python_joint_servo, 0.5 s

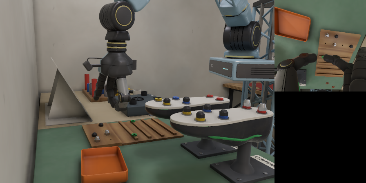R joints -46 43 -9 95 6 43 98, 611 442 130, 1 -4 -100, 45 -89 4, 18, tips 0 -21 158, 30 121 160, 0 20 160, -30 125 157. Torso joints 541. Camera 526 1162 316, 2 -98 -18, -100 -3 1
arm.servo_j([-0.805, 0.749, -0.159, 1.664, 0.098, 0.754, 1.715])
arm.gripper.move(0.018)
arm.move_thumb(0.000, -0.021, 0.158)
arm.move_index(0.030, 0.121, 0.160)
arm.move_middle(0.000, 0.020, 0.160)
arm.move_ring(-0.030, 0.125, 0.157)
torso.move(0.541)

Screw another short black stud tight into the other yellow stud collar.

arm.servo_j([-0.567, 0.864, 0.003, 1.575, -0.026, 0.703, 1.140])
arm.move_thumb(0.000, -0.022, 0.158)
arm.move_index(0.030, 0.124, 0.157)
arm.move_ring(-0.030, 0.124, 0.157)
